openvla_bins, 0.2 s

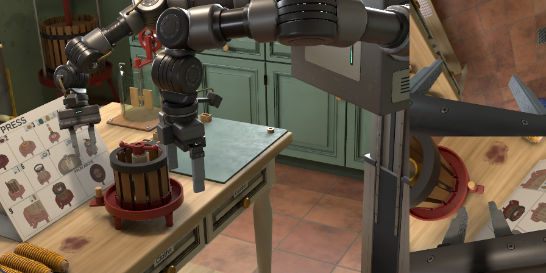R -326 40 1872, 21 97 -10, -94 17 -29, 36. L -38 74 1339, 6 92 39, 45 32 -83, 110. Base. Camera 916, -6 -92 -39

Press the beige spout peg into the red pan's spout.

128 126 128 129 128 129 82 128 128 128 128 128 128 255 128 128 128
